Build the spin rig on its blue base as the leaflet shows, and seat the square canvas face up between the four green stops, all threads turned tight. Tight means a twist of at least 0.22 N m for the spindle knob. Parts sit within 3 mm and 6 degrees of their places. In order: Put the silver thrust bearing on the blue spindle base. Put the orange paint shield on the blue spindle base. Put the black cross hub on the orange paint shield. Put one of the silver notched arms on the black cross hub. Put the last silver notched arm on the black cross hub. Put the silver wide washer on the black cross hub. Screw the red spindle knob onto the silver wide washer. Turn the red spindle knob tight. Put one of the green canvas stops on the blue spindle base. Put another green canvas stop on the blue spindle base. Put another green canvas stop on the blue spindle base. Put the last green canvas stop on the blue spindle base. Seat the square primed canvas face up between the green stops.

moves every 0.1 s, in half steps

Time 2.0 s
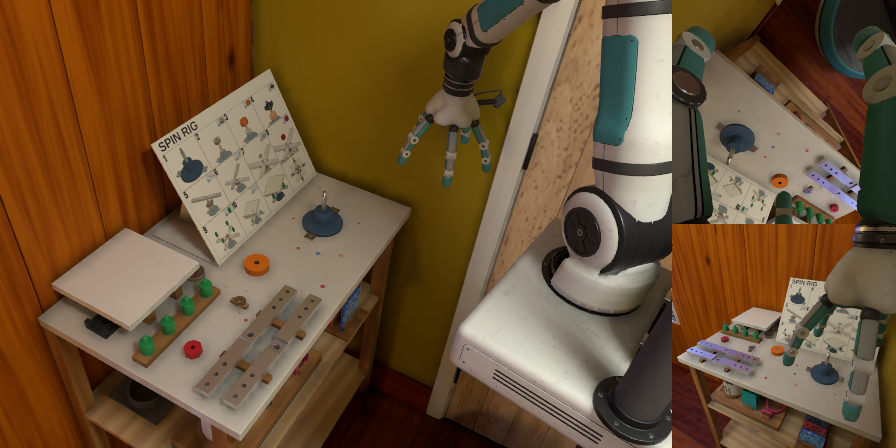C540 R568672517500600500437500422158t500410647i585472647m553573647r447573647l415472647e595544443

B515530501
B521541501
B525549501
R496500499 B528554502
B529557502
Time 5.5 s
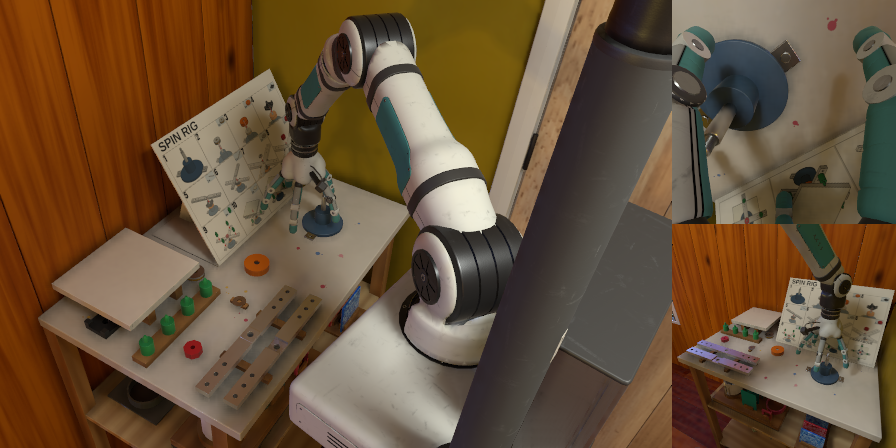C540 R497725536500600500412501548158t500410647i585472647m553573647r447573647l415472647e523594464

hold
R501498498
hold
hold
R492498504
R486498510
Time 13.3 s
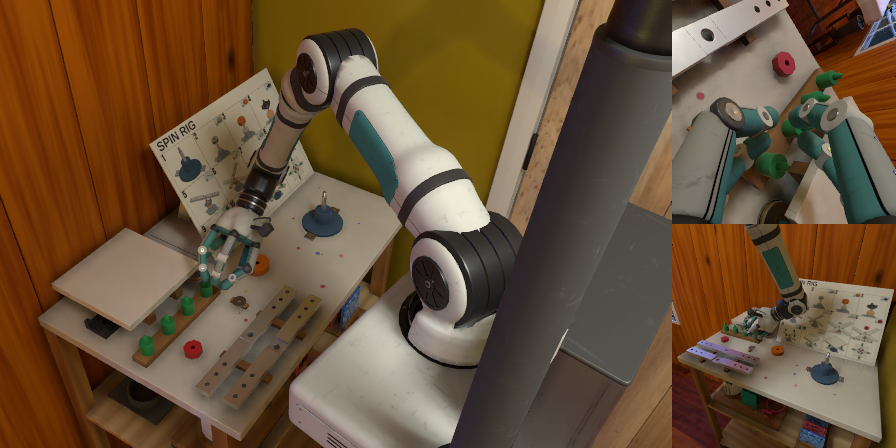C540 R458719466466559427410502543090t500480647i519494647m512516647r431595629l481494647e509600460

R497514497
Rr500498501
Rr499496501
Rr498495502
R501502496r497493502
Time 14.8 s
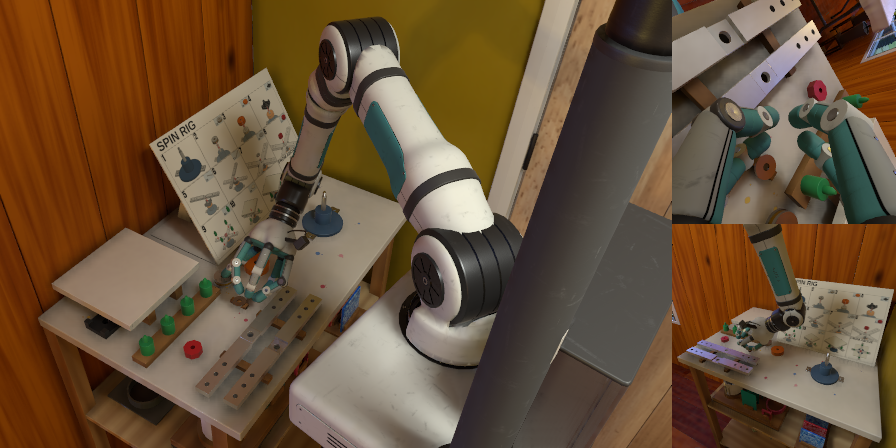C540 R476722461466559427410501544091t500480647i519494647m512516647r432600627l481494647e518595462

R534498487r499494503
R520498492r496492502
Rr495492502
Rr494494501
Rr493498498
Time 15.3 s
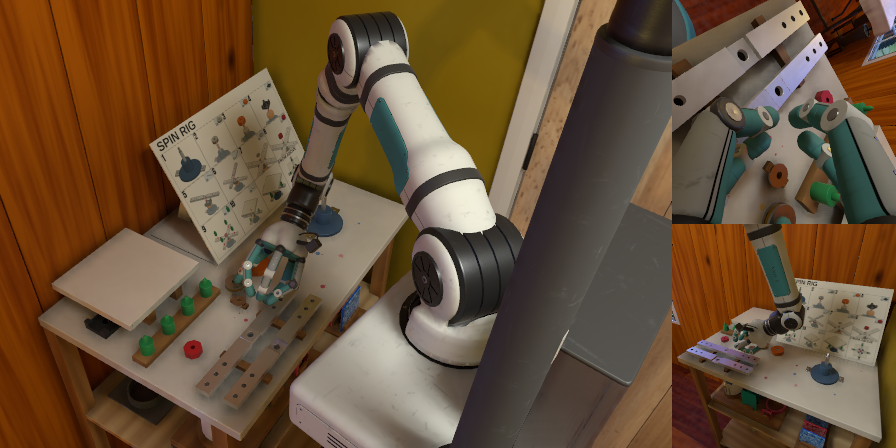C540 R480721459466559427410501543087t500480647i519494647m512516647r432592631l481494647e520593463

R503498497r493500497
R506478496r494502496
R508456496r497503496
R513436494r502504498
R517426489r504503500
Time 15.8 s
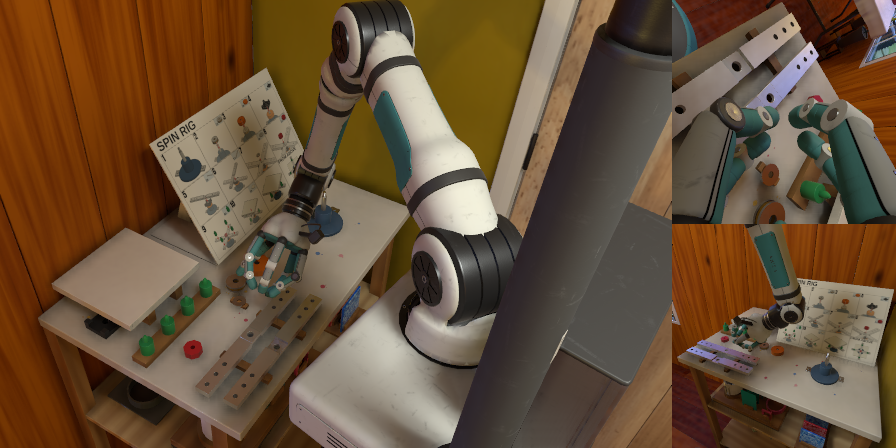C540 R482713459466559427410502544089t500480647i519494647m512516647r429592630l481494647e522586460

R517430489
R516442491
R511466493
hold
hold
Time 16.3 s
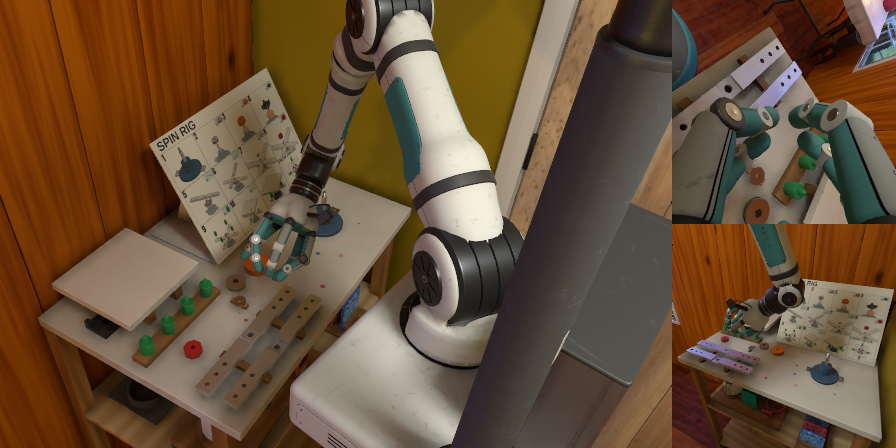C540 R485701457466559427410502544090t500480647i519494647m512516647r431595629l481494647e525576455

hold
Rt500490500i510497500m506508500r517477517l490497500
Rt500489500i513496500m508511500r548434518l487496500
Rt500486500i515495500m509513500r544439514l485495500
Rt500487500i513496500m508512500r525466503l487496500
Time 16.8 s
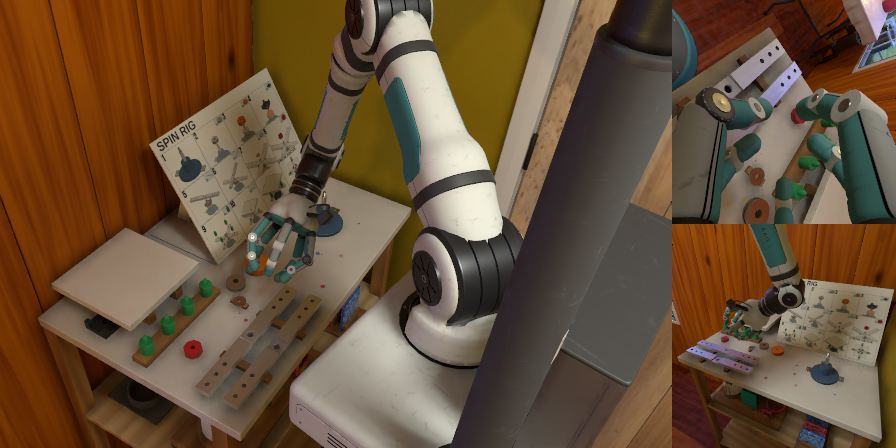C540 R485702457466559427410502543063t500469647i530490647m519525647r467545650l470490647e525576455

Rt500487500i512496500m508511500r506491497l488496500
Rt500488500i512496500m507510500r498503498l488496500
Rt500488500i512496500m507510500r496506499l488496500
Rt500489500i512496500m507509500r494508500l488496500
Rt500489500i511496500m507509500r494509500l489496500
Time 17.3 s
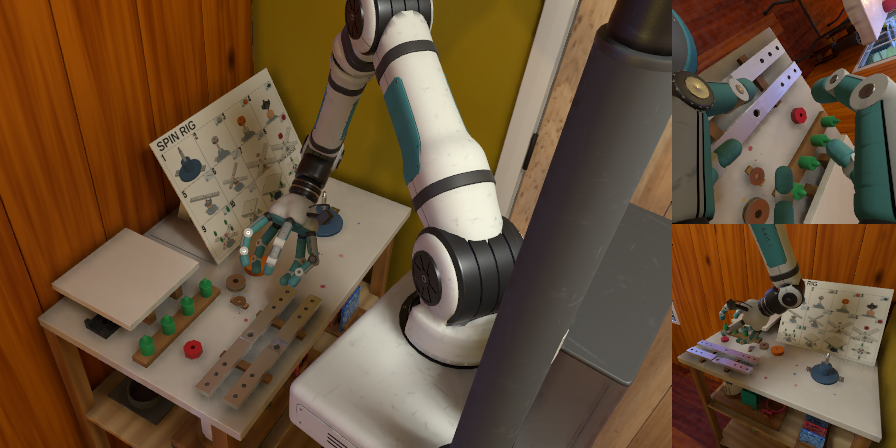C540 R485702457466559427410502543085t500449647i548484647m529541647r470541647l452484647e525576455

Rt500489500i511496500m507510500r493509500l489496500
Rt500489500i511496500m507510500r493510500l489496500
R500498500502498501500t500503500i497501500m498497500r502497500l503501500
R493502508512494502500t500510500i490503500m494491500r506492500l510503500
R483508517526488505500t500511500
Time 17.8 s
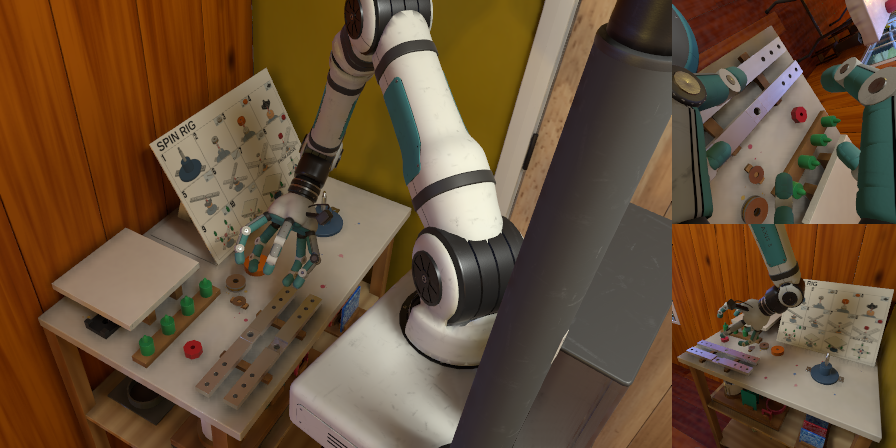C540 R484702458467561428409500542097t500444647i554482647m533546647r467546647l446482647e525576454

R474514525539480505500t500509500i491503500m494492500r506493500l509503500
R470518530545474505500t500509500i491503500m494492500r506493500l509503500
R467520533547470504500t500511500i490504500m493491500r506491500l510504500
R467522533549470504500t500511500i489504500m493491500r507490500l511504500
R467522533548468502500t500504499i495502499m497496499r503495499l505502499
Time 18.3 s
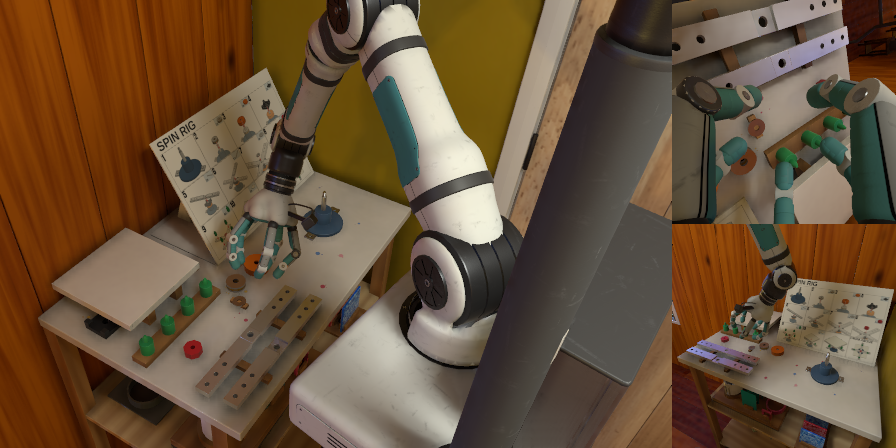C540 R477708466478584450403484516066t500459647i539487647m524533647r476534647l461487647e519571447

R467520533547466497500t500512496i483505494m490486494r510486494l517505494
R467520533546464495500t500503500i497501500m499498500r502498500l503501500
R467522533544464494500t500503499i496501499m498497499r503496499l504501499
R470522532541466491500t500509497i488504496m493490496r508489496l512504496
R473520529536468489500t500499501i502499501m501502501r499502501l498499501
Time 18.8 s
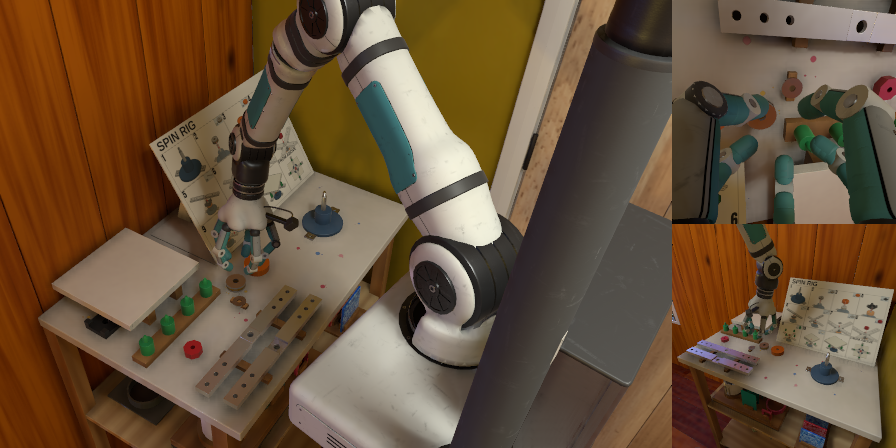C540 R468715476493598483403489478045t500468645i528491644m518524644r483524644l471491644e510570441

R478520522529474491500
R483524517523480493500
R490528509515488495500
R496530505508494496500m501501501
R501518503
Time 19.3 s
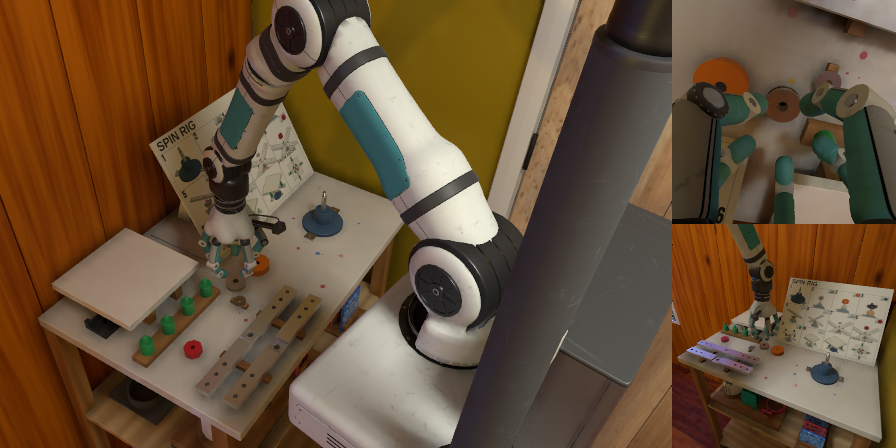C540 R464722481501600500408501461054t500465647i533489646m520528646r480528646l467489646e503575439

hold
hold
R503498499
R503502499
R503518499499500502500
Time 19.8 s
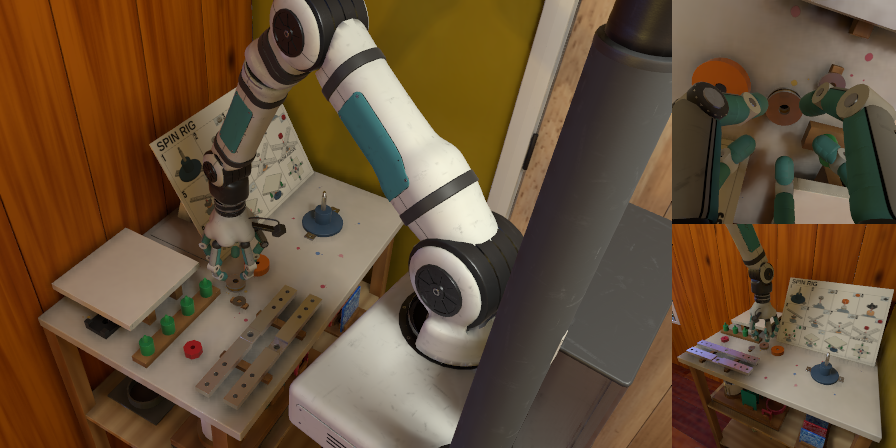C540 R464723481501600500408501461054t500465647i533489646m520528647r480528646l467489646e503575440

R503534499
R502542501
R502542501
R503536499
R503528499
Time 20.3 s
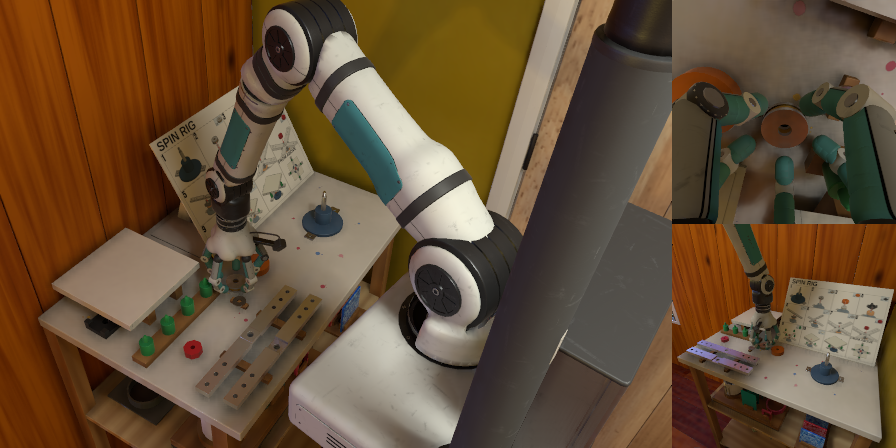C540 R464733481500600500408500461054t500465647i533489646m520528647r480528646l467489646e500583443

R503514499
R503504499
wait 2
Rt500504500i497501500m498497500r501497500l503501500
Rt500505500i496502500m497496500r502496500l504502500
Rt500505500
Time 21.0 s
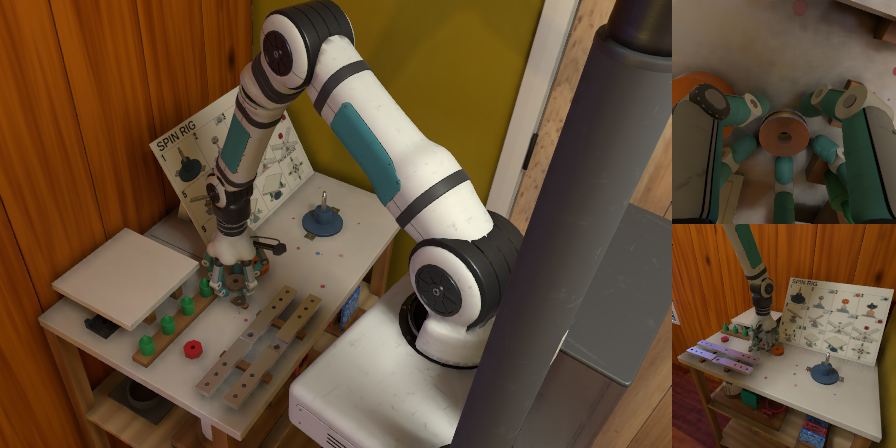C540 R464735481500600500408500461050t500468647i531490646m519527647r481526646l469490646e499584444

Rt500505500i496502500m497496500r503496500l504502500
Rt500505500i496501500m497496500r503496500l504501500
Rt500505500i496501500m497496500l504501500
Rt500505500i496501500m497496500r503496500l504501500
Rt500501500i496501500m500499500r503496500l504501500
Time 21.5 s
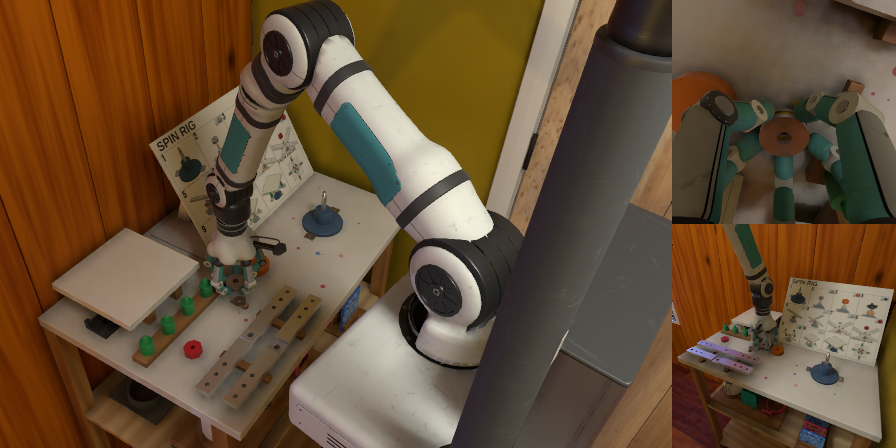C540 R464735481500600500408500461038t500473647i526492647m516522647r484521647l474491647e499584444

Ri499500500r503496500l499500500
Rt500505498i496501498m496495498r503497498l504502498
Rt500509496i490503495m492490495r505493495l510504495
Rt500513494i485505492m489486492r509488492l516505492
Ri485505493l515505493
hold
